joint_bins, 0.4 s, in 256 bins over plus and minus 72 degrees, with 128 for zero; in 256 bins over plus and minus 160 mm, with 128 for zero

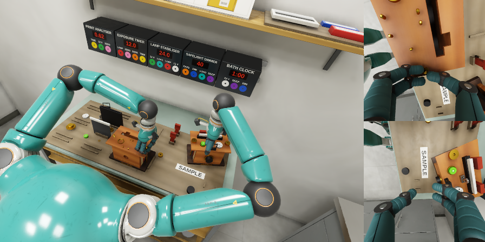R joints 142 98 -88 107 116 -106 41, 430 -346 226, 0 -1 -100, 100 1 0, 31, tips 0 -25 146, 12 24 146, -12 24 146. L joints 148 32 -91 98 -59 77 74, 381 -93 134, 0 0 -100, 96 -30 0, 3, tips 0 13 130, 12 -9 131, -12 -5 129. Torso joints 379. Base. Camera -101 -327 823, 72 15 -68, 32 -94 13

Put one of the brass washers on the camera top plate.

128 128 128 128 128 128 128 63 128 128 128 128 128 128 128 128 128 128 128 128 128 128 128 128 9 128 132 129 128 122 130 128 126 128 128 128 128 128
